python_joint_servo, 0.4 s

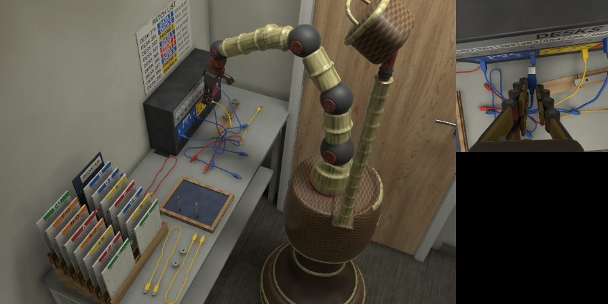R joints 26 11 21 90 5 46 -13, 604 -262 1027, 22 -3 -98, -28 -96 -3, 13. Torso joints 166. Camera 166 1292 2308, 15 -69 -71, -98 -22 0
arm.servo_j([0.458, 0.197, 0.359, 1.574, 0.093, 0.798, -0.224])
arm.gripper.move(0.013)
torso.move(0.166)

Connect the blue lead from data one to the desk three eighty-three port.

arm.servo_j([0.469, 0.265, 0.360, 1.516, 0.124, 0.798, -0.350])
arm.gripper.move(0.000)
